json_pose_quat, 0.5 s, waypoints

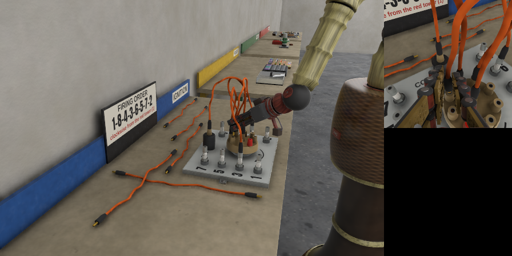R 601 34 149, 54 -63 -56, -76 -65 0, 13. Base. Camera 787 1129 572, -2 -93 -37, -100 2 1
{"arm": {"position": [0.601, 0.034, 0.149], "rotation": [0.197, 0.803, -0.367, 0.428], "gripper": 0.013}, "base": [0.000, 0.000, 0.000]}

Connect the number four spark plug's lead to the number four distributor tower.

{"arm": {"position": [0.601, 0.030, 0.150], "rotation": [0.197, 0.803, -0.367, 0.426], "gripper": 0.000}}
